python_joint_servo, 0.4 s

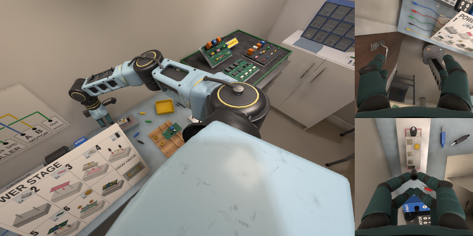R joints 78 25 -102 55 92 -70 -126, 584 -200 913, -1 1 -100, -92 40 1, 8, tips 19 -11 131, 19 13 131, -19 6 130, -19 -6 130. L joints 158 70 -137 97 -69 107 -69, 412 411 1268, 0 0 -100, 0 -100 0, 112, tips 19 66 131, 19 -66 131, -19 -66 131, -19 66 131. Torso joints 808. Base. Head -60 56. Camera 90 -60 1496, 28 -49 -83, -86 -50 0
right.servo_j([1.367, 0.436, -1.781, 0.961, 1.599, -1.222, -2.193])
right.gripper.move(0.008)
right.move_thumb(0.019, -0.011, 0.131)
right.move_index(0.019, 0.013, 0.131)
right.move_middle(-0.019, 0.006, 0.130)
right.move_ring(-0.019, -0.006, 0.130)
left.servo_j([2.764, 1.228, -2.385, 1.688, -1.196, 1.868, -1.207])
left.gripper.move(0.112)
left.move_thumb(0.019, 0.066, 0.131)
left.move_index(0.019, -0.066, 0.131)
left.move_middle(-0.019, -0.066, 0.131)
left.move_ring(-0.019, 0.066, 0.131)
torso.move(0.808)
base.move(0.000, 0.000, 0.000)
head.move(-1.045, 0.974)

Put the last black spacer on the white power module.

right.servo_j([1.347, 0.421, -1.780, 0.931, 1.595, -1.207, -2.206])
right.gripper.move(0.000)
right.move_thumb(0.019, -0.003, 0.128)
right.move_index(0.019, 0.000, 0.126)
right.move_middle(-0.019, -0.004, 0.125)
right.move_ring(-0.019, 0.004, 0.125)
